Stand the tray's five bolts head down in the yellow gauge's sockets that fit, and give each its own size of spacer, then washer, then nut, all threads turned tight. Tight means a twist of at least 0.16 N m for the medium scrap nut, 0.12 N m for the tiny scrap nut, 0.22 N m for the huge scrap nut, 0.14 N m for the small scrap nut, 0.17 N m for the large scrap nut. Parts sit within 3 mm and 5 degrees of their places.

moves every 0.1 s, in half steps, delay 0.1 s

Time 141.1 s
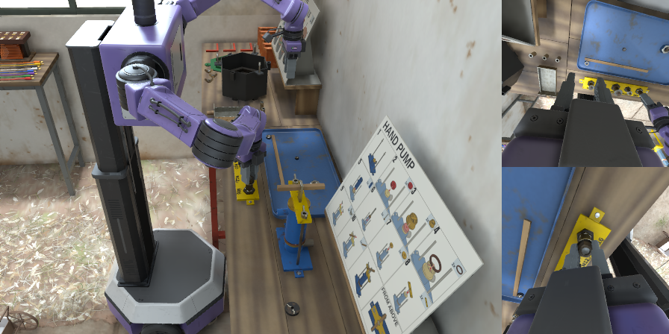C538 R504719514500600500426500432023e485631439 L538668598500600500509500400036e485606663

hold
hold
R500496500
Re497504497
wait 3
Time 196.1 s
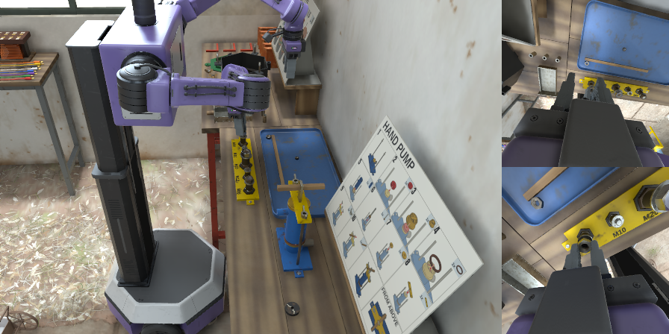C538 R497718580510599496467499406021e505636504 L538668598500600500509500400036e485606663

hold
hold
R500502500500500500500
hold
hold
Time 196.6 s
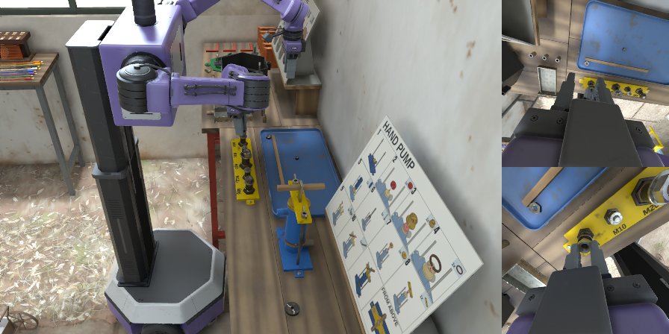C538 R497718580510599496462500407021e505635505 L538668598500600500508500400036e485606663

hold
R500502500500498500510
hold
hold
hold
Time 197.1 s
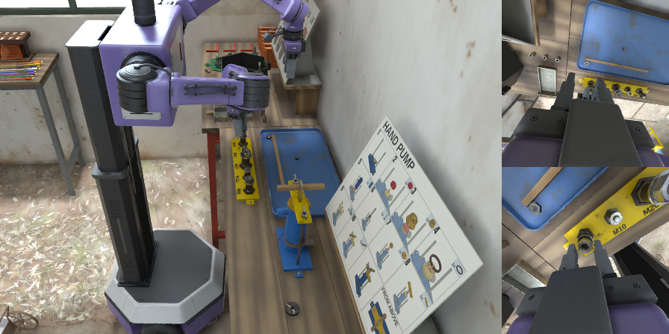C538 R497718580510599496462500407031e505635505 L538668598500600500509500400036e485606663

R498498499502476501500e501512490
R498498496500434503500
R501500493500394503500e503526463
R501500493500370503500e502530457
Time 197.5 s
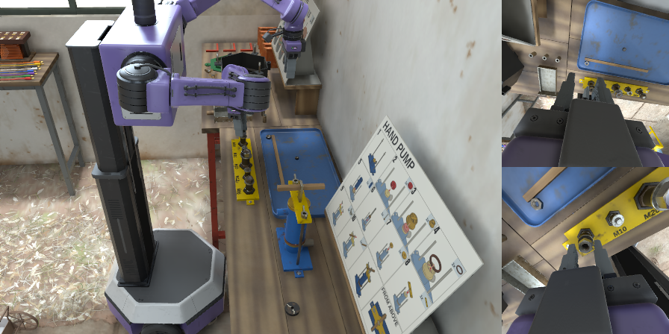C538 R497718580510599497474500403031e505636504 L538668598500600500509500400036e485606663

R504500493500362503500
R502500494500360503500e500526460
R505500497499360502500e497528466
R505500497499360502500
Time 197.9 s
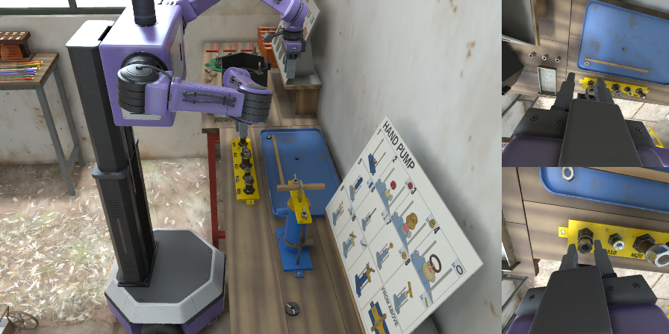C538 R497718579508600504539500408031e505640497 L538668598500600500508500400036e485606663

R505500497497360500500e496524480
R506500500497360500500e495524488
R506500500497360500500
R504500501497360500500e494520500
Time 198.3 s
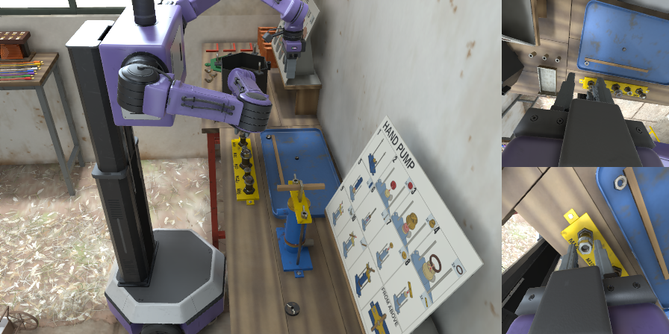C538 R498718579501600507597500474031e504645493 L538668598500600500509500400036e485606663

R503500503498360499500e494520508
R502500504498360499500e492522509
R502500504500360497500
R500500503498360496500e493518515
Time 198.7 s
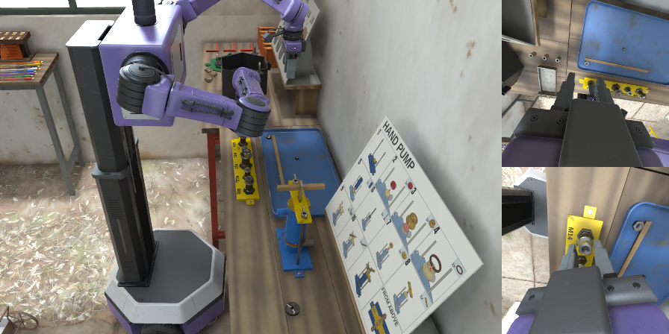C538 R499718579496600505586501552031e503648494 L538668598500600500509500400036e485606663

R500500503498360496500
R500500503500360497500e492520512
R500500503500360497500e492520512
R499500502501362496500
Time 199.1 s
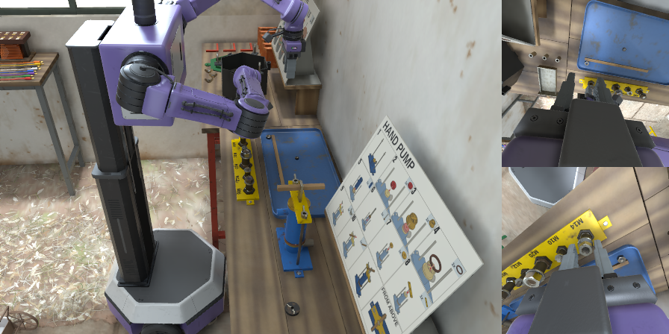C538 R499718580495600501522500598031e502650496 L538668598500600500508500400036e485606663

R497500500501362496500e493516505
R497500500503360497500e492520501
R497500500503360497500
R497500500504360498500e491522498
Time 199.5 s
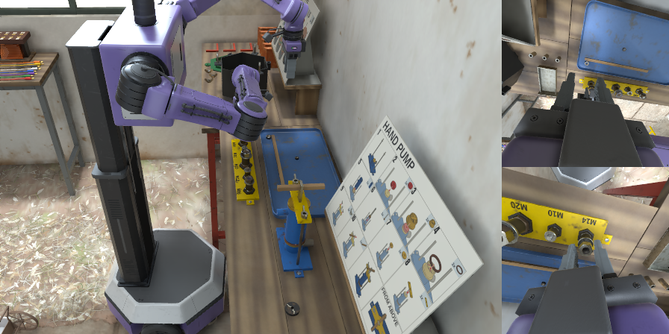C538 R499718580498600499445500583031e501653497 L538668598500600500509500400036e485606663

R498500499504360498500e491522495
R498500499503360500500e491522492
R501500498503384500500
R501500498501428498500
